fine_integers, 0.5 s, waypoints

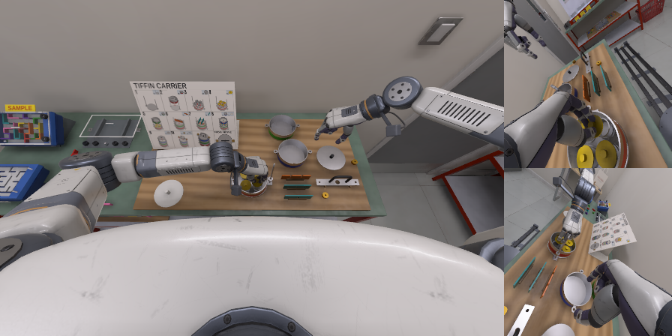R 472 -268 235, 0 1 -100, 20 98 1, 38, tips 15 10 124, 15 84 126, 6 43 74, -10 40 66, -21 39 60. L 372 -20 103, -1 -1 -100, -25 97 -1, 6, tips 15 -37 125, 24 -58 125, 6 -57 125, -10 -42 58, -22 -41 53. Base. Head 0 63. Camera 112 0 718, 45 0 -89, 0 -100 0
47249,-26807,23502,-3235,-31247,-86,3831,1534,1022,12431,1531,8364,12561,622,4342,7426,-960,4037,6589,-2132,3894,5969,37233,-1970,10290,3982,-31100,120,598,1479,-3651,12452,2354,-5806,12501,581,-5692,12528,-979,-4210,5848,-2157,-4055,5296,0,0,0,8,11007

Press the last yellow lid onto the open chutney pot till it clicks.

47312,-26792,23456,-3236,-31245,-80,3817,1530,1033,12432,1536,8381,12554,623,4344,7437,-962,4048,6576,-2096,3896,5947,36831,-2261,8208,4234,-31074,90,0,1487,-4323,12251,2286,-5577,12454,613,-5447,12389,-1006,-4198,5791,-2157,-4155,5196,-3,-9,1,17,11004
